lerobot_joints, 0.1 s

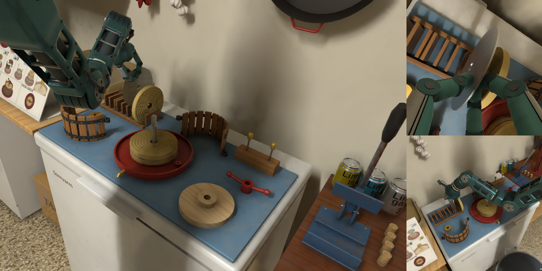R joints -18 30 85 23 -72 110, 637 186 192, 48 -10 -87, -20 -98 0, 0, tips 0 -9 152, 5 3 151, -5 3 151. Torso joints 811. Base. Camera -188 -418 611, 78 30 -54, 41 -91 8
{"j1.pos": -17.9, "j2.pos": 29.8, "j3.pos": 84.6, "j4.pos": 23.3, "j5.pos": -71.8, "j6.pos": 110.0, "grip.pos": 0, "thumb_x.pos": 0.0, "thumb_y.pos": -9.2, "thumb_z.pos": 151.5, "index_x.pos": 5.2, "index_y.pos": 3.0, "index_z.pos": 151.1, "middle_x.pos": -4.9, "middle_y.pos": 2.9, "middle_z.pos": 151.5, "t1.pos": 811.3, "forward.pos": 0.0, "left.pos": 0.0, "turn_left.pos": 0.0}

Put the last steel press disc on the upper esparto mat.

{"j1.pos": -19.7, "j2.pos": 29.6, "j3.pos": 96.6, "j4.pos": 21.0, "j5.pos": -82.1, "j6.pos": 116.0, "grip.pos": 30, "thumb_x.pos": 0.0, "thumb_y.pos": 21.6, "thumb_z.pos": 129.2, "index_x.pos": -28.7, "index_y.pos": -16.9, "index_z.pos": 116.3, "middle_x.pos": 31.1, "middle_y.pos": -17.6, "middle_z.pos": 114.1, "t1.pos": 811.4, "forward.pos": -0.1, "left.pos": 0.0, "turn_left.pos": 0.0}
